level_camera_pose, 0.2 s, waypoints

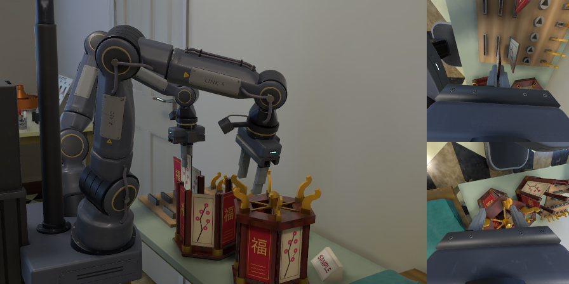R 90 349 1158, -13 96 26, -45 -29 84, 56. L -76 453 1685, 1 100 0, 88 -1 47, 3. Base. Camera 642, 1 22 98, 100 -2 0
R523587540487596526455471584056 L481613671501600500588499547003 B500500500

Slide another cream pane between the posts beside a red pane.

R523587539487596526455471584056 L487601663500600500588500547000
